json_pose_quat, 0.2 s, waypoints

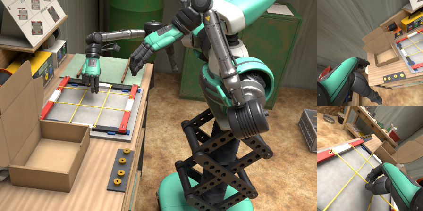R 573 -129 924, 3 8 -100, 9 99 8, 1, tips 15 38 125, 23 55 125, 7 52 126, -10 41 62, -21 40 56. L 413 323 1268, 0 0 -100, -100 0 0, 96, tips 15 12 123, 21 -106 124, 4 -106 125, -13 -107 122, -28 -104 102. Base. Camera 589 1151 1701, -20 -81 -55, -98 18 9
{"right": {"position": [0.573, -0.129, 0.924], "rotation": [0.015, 0.047, 0.998, 0.042], "gripper": 0.001, "thumb": [0.015, 0.038, 0.125], "index": [0.023, 0.055, 0.125], "middle": [0.007, 0.052, 0.126], "ring": [-0.010, 0.041, 0.062], "little": [-0.021, 0.040, 0.056]}, "left": {"position": [0.413, 0.323, 1.268], "rotation": [0.001, 0.707, -0.707, 0.001], "gripper": 0.096, "thumb": [0.015, 0.012, 0.123], "index": [0.021, -0.106, 0.124], "middle": [0.004, -0.106, 0.125], "ring": [-0.013, -0.107, 0.122], "little": [-0.028, -0.104, 0.102]}, "base": [0.000, 0.000, 0.000]}

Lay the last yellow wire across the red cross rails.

{"right": {"rotation": [0.015, 0.048, 0.998, 0.042], "gripper": 0.000, "thumb": [0.015, 0.044, 0.124], "index": [0.024, 0.054, 0.125], "middle": [0.006, 0.048, 0.124], "ring": [-0.010, 0.040, 0.063]}, "left": {"rotation": [0.000, 0.707, -0.707, -0.001]}, "base": [0.000, 0.000, 0.001]}
